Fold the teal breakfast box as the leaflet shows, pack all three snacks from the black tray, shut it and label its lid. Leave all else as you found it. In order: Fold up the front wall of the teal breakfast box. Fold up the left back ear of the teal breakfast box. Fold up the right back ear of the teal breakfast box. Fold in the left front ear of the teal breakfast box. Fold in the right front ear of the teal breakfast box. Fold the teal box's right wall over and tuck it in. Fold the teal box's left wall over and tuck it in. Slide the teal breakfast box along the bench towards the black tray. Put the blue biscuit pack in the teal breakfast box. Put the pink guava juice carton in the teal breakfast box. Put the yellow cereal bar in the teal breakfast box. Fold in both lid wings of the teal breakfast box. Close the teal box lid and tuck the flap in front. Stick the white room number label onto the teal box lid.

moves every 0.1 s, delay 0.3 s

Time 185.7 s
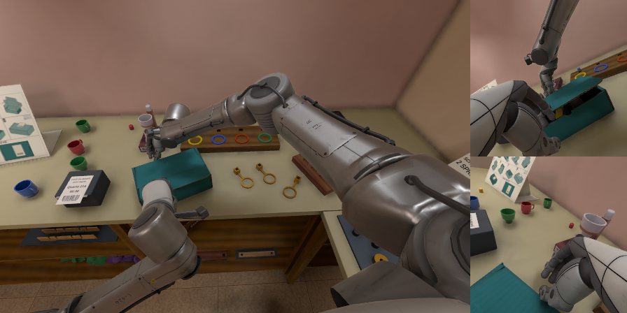C546 R421651391479593471434508574010t517542632i525568635m507569635r489569632e520565349 L452634331493594532544532416025t515472634i525428635m506434633r489429631e403634249 E478546

Rt495471506 L491521517506500503500i500493501m501480506r500491502
Rt494467506 L490516519506500502500i501493501m501480505r500492502e492496500
R502504495500500500500t494469505 L491510518505500502500i500497501m500484504e493495504
Rt495474503 L491505518504500502500i500501500r500501500e495494506
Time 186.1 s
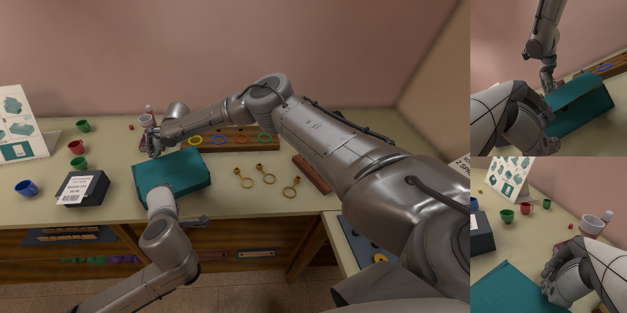C546 R421650392479593471434508574002t519550629i525568635m507569635r489569632e520565349 L451641334490591539543540419023t515472634i524431634m506436632r489431630e400634245 E478546

L492502518504500501500i500502500m500493501r500503499e496494507
Rt498487501 L494501513i500502500m500497500
Rt499491500 L498499504500500500500m500499500
Rt499494500 L505494488496500498500i500501500m500501500r500501500
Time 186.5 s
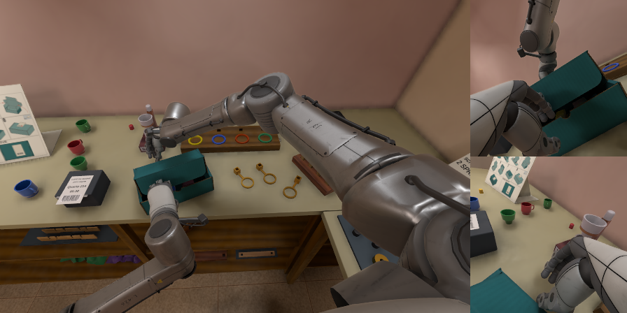C546 R421651391479593470434509574027t514525635i525568635m507569635r489569632e521565348 L447647343485587547542548423035t515473634i525424636m507418638r489422632e398633245 E478546

Rt500497500 L512489475493501497500m500503500
Rt500500501 L516483468492501496500m500504499e506504498
Rt500503500 L517477468493500497500t500503500i500497500m500500499r500497500e507503502
R501500498t501505499 L513464475501500501500t499506500i500494500m500496499r500494500e508501507
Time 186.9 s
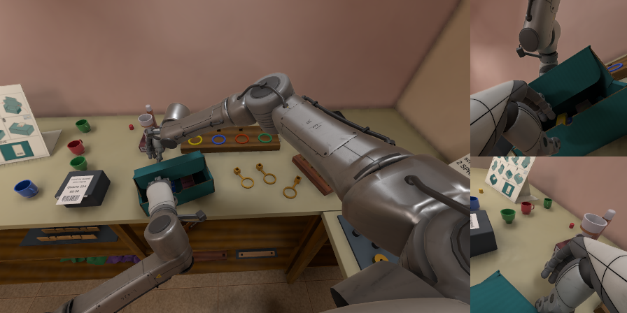C546 R421651391479593470434509574031t513521636i525568635m507569635r489569632e521565348 L446647344486588546542548423034t515473634i525426636m507419637r489425631e398632245 E478546

Rt501507499 L509453485510499505500t499509500i500491500m500493499r500491500e505497513
Rt501508499 L501451500514498507500i500493500m500496499r500493500e500491520
Rt501507499 L494456515515498508500e494487523
L487469528515499508500e487484519
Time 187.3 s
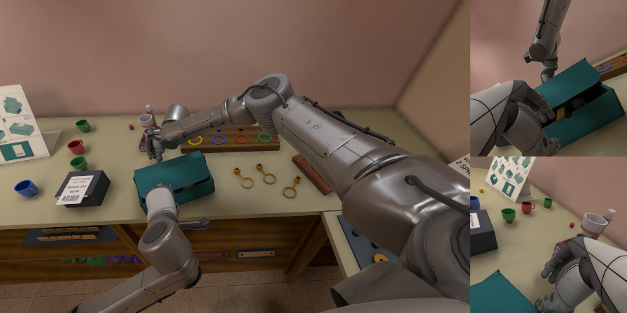C546 R421651390479593470434509574029t514523636i525568635m507569635r489569632e521565348 L452637331489590541543542420037t514475634i525424636m507420636r489423631e401634245 E478546

L483483534514499507500e484485512
L488492522510499504500e489490506
L496497507
hold
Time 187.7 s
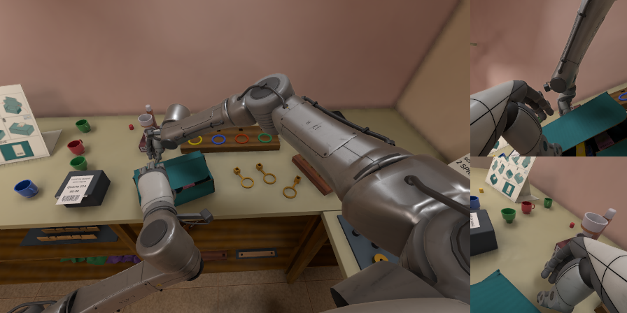C546 R421651391479593470434508574020t515532635i525568635m507569635r489569632e521565348 L449619338479578559539562432049t513482634i525417636m507416635r489416631e399629253 E478546

hold
hold
hold
R506499495500501500500 L499512504507500504500
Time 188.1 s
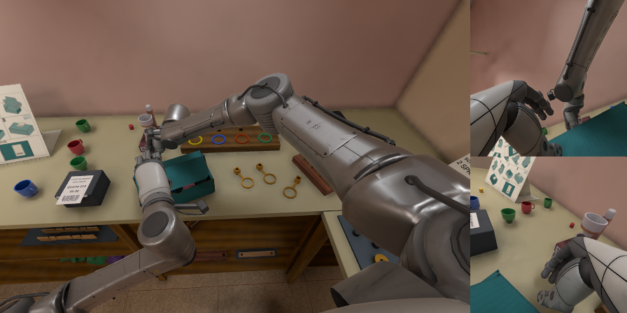C546 R421651390479593471434508574020t516532634i525568635m507569635r489569632e521565348 L446617344475572565537569438049t513482634i525417636m507416635r489416631e396627254 E478546

R511499492500503500500 L498524509513501507500
R509499493 L498522508510502505500
L497515506
R501499497 L496512507e497497501
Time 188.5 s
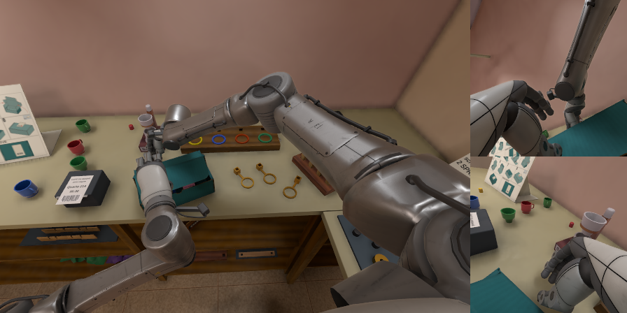C546 R423651390478593471435508575020t516532634i525568635m507569635r489569632e522565349 L446620345473566570534574443049t513482634i525417636m507416635r489416631e396627253 E478546

L495512509498500499500e498497504
Rt500497500 L494514513492501496500t500501500e499496505
L494515514486501493500e499496506
L495517511480502491500t500501500e500495508
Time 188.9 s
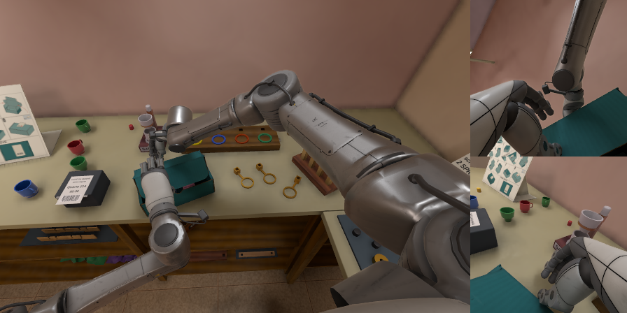C546 R424651389478593471436509576018t516534634i525568635m507569635r489569632e525564350 L444627349472561574532578447049t513481634i525417636m507416635r489416631e394627251 E478546

Rt499496501 L497518506477502490500e500495508
L500514501482502492500e501497506
L502510497488501494500e501499504
Rt499496501 L504508495488501495500t500499500
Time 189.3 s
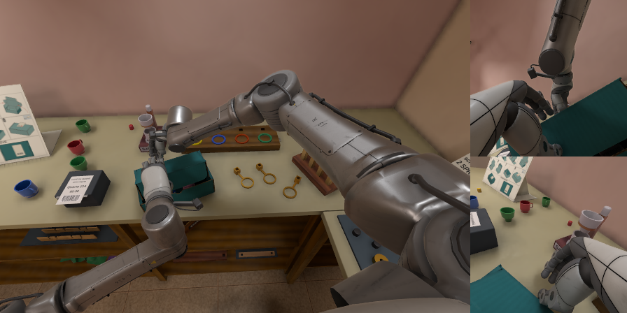C546 R424651389478593471435509576017t516535633i525568635m507569635r489569632e525564350 L442635354481580557538559429050t513483634i525417636m507416635r489416631e393626253 E478546

Rt499496501 L505508494486501494500i500501500r500501500
Rt499496501 L505509494485502493500i500500499r500499500
L503510496485502493500t500499500i500499500r500499500
L501510497487501494500i500499500m500504500r500499500
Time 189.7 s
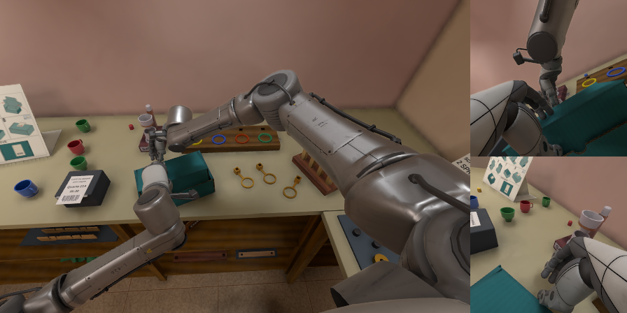C546 R424651389478593471435509576019t516533634i525568635m507569635r489569632e525564350 L443641352491592539541539418051t513483634i525417636m507415635r489416631e394625255 E478546

R501496499 L501509498490500496500
R500482501t500499500e497487501 L501507499495500498500m499504500e499497504
R502466504501499500500t501503500i500499500m500498500r500497500e501475503 L501505499m499504500
R516459506503494497500t501504499i500501500m499500500 L500501498
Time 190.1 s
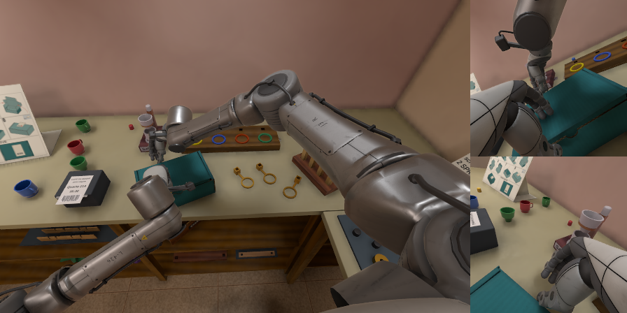C546 R424651389478593471436509576021t515531635i525568635m507569635r489569632e525564350 L445645350500598521542519411051t513482634i525416635m507414635r489415631e395625257 E478546

R533462505505488494500t501510498i499498500m500498500 L500495498m500503500
R546471502506485493500t501503499i500499500 L501476499
R553481498506485493500t500502500i500499500m500499500e538475505 L497457499501501500500t500498500i500502500m500502500r500502500
R556490495505485493500t500508498i500496499m500497499 L479461489506503502500t501495500i500505500m500505500r500505500
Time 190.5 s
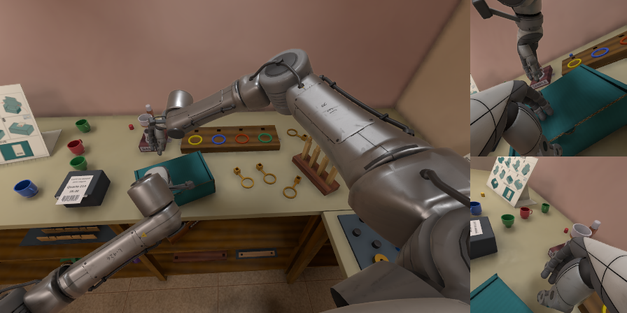C546 R428638391482595473431508572019t516533634i525568635m506568635r489567632e528554352 L445647350501599516542514411049t513482634i525416635m506417635r489415631e395624257 E478546

R556496492505485492500t501515495i499492497m500495498 L458474480512504504500t501492500i500508500m500508500r500509500e458490465
R555499489506484492500t500498500i500501500m500501500 L445485475515505505500t502490500i500510500m500505500r500510500e451490446
R550499490506485492500t499492502i500502501m500502501 L441491476515506506500t502490500i500507500m500505500r500505500e453488436
R532500494503491495500 L441495477515506506500t500497500i500505500m500505500r500505500e459485431
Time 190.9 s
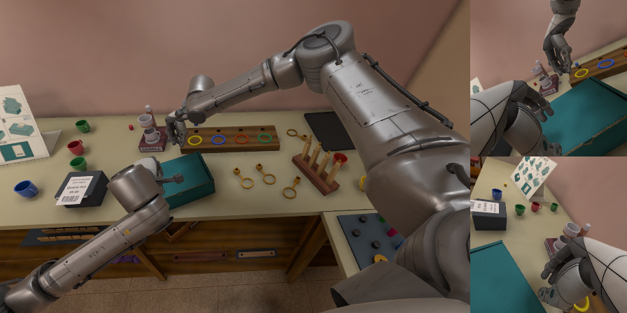C546 R451632391497598479418510556009t517540633i525565635m507565635r489566632e544543353 L438633347500597522540521410043t514479634i525419635m506422635r489418631e390621257 E478546

R513501497 L441497478515505505500t500497500i500504500r500504500e465482428
L440498478515505505500i500502500m500501500e473481428
L440498479516506506500t501491498i499505499m500502499e483483430
L441497479516506506500t500499500i500501500m500501500e495489434
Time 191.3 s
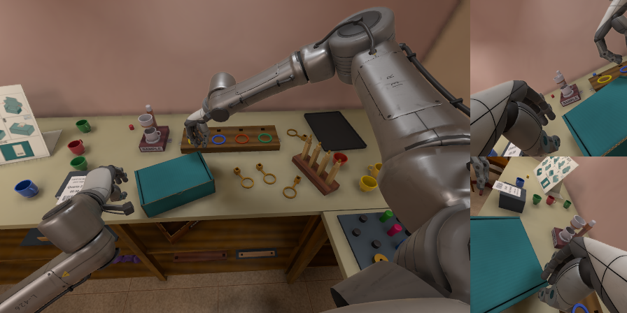C546 R469631389508599487411513543013t516536634i524566635m507566635r489566632e559538353 L413629339495590544530543415026t515470634i525428635m506429635r489427631e370615232 E478546

L442498478516506506500t500496499i500503499m500502499e509502439
R501499499 L442501479516506506500t499503501i500498500m500499500
L445507482515506506500m500499500
L458525490514505505500i500498501
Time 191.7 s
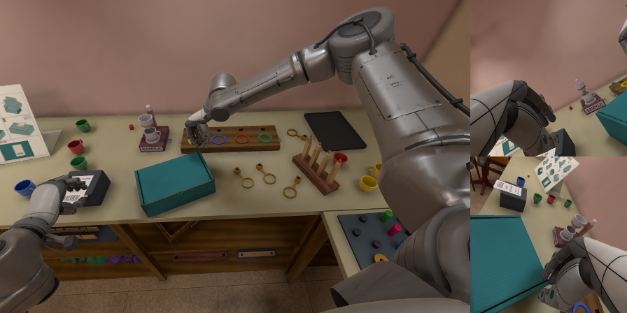C546 R469632389509599486411514543014t516536634i524565635m507566635r489566632e560538353 L388626331493577563518563425018t516466633i525432635m506431635r489430631e363608202 E478546

L474542497513504505500e592578518
L488538500509502503500e570552525
L497517501e532521515
Le507505506
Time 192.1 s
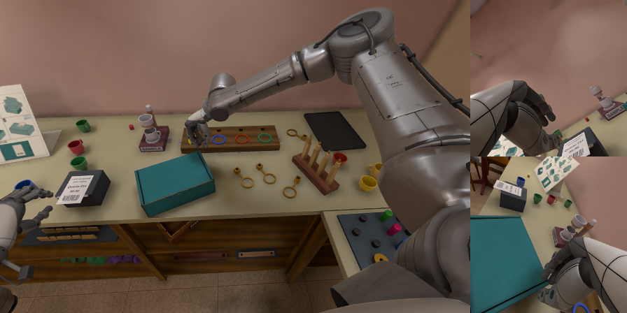C546 R469631389509599486411514543014t516536634i524565635m507566635r489566632e560538354 L368632327494561579507579439022t516468634i525430635m506430635r489430631e382626187 E478546

hold
hold
L501500499500500501500
hold
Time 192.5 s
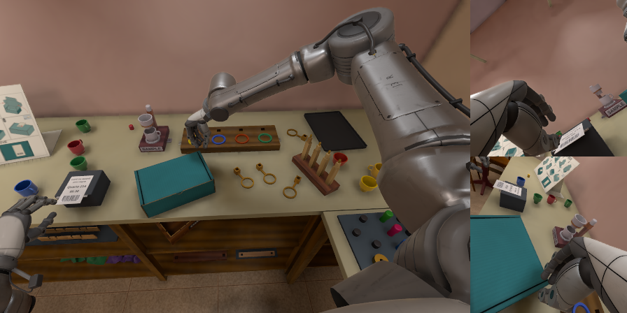C546 R469632389509599486411514543014t516536634i524565635m507566635r489566632e559538353 L365639327494556583504583444022t515468634i525430636m506430635r489430631e400639193 E478546

R502500500
hold
hold
L501501501
